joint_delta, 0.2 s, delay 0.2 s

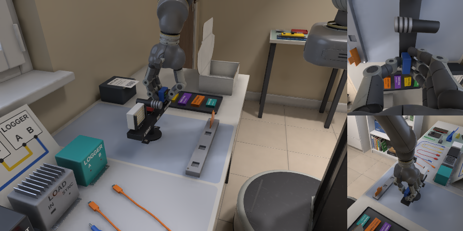R joints -33 42 1 103 -16 34 21, 550 314 120, 12 3 -99, 98 17 13, 15, tips 0 -20 175, 30 15 177, 0 18 178, -30 14 177. Torso joints 803. Base. Camera 144 963 477, 43 -75 -50, -87 -49 -1

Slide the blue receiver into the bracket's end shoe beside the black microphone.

R495507490492497476511485t500505499i500499499m500492497r500499499 B500500500
